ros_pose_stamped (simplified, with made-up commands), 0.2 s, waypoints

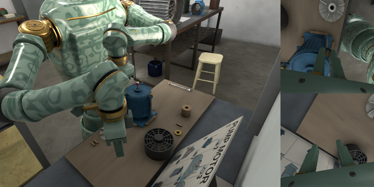R 539 -302 153, -1 0 -100, -76 65 1, 39. L 372 -118 166, -1 0 -100, -100 8 1, 10. Base. Camera 802 -494 553, -54 60 -58, 77 64 -5
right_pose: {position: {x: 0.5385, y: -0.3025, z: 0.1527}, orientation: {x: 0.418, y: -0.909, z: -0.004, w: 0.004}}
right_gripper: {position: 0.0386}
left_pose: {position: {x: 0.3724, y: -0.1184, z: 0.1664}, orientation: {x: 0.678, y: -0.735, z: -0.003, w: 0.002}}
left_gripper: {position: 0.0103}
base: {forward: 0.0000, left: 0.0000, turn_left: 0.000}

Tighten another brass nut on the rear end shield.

right_pose: {position: {x: 0.5387, y: -0.3021, z: 0.1528}, orientation: {x: 0.418, y: -0.909, z: -0.004, w: 0.004}}
left_pose: {position: {x: 0.3730, y: -0.1180, z: 0.1669}, orientation: {x: 0.671, y: -0.741, z: -0.002, w: 0.001}}
left_gripper: {position: 0.0002}
base: {forward: 0.0001, left: -0.0001, turn_left: 0.000}
